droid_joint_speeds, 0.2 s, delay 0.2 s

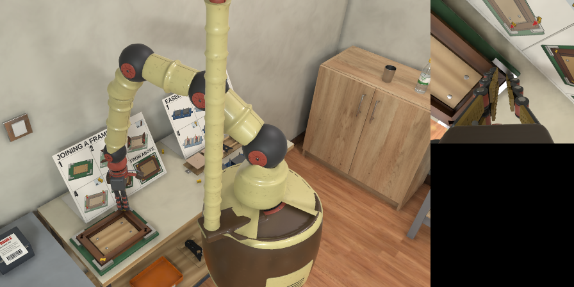R joints -41 53 19 94 1 14 -26, 445 359 49, -1 0 -100, 91 -42 -1, 14. Torso joints 421. Base. Camera -712 530 1299, 69 -34 -64, -42 -91 3

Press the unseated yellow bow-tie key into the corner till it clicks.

[0.00, -0.05, 0.00, 0.03, 0.01, 0.01, -0.01, 0.89, -0.001, 0.000, 0.000, 0.00]
